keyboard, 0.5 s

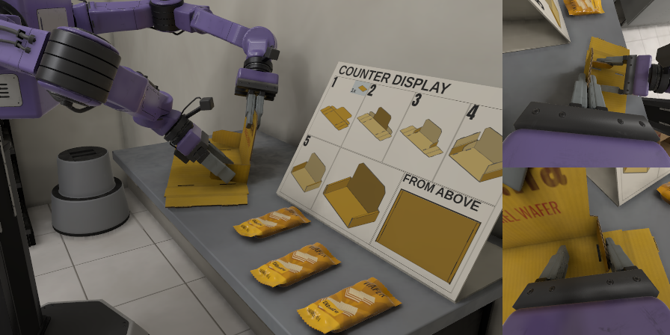R -54 357 932, 74 68 3, 8 -5 -100, 69. L 5 263 986, -8 76 -64, -98 -18 -9, 7. Base. Camera 386, 0 35 94, 100 0 0

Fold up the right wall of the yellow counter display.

R> d2 r1 s20 z25 L> x7
